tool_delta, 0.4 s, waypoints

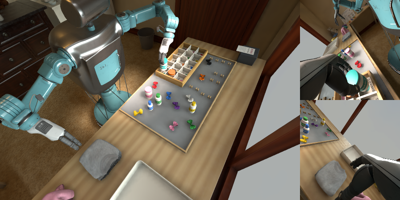R -376 551 218, 0 100 0, 90 0 -44, 96, tips 15 -12 123, 21 106 124, 4 106 125. L 47 624 776, 0 100 0, 35 -1 94, 44, tips 15 -17 124, 21 -76 125, 4 -76 125. Base. Camera 763, -5 81 59, 100 7 0

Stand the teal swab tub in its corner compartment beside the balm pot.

R500500500t500500500 L501499505500500500485t501487498i500509499m501504499 B500500500
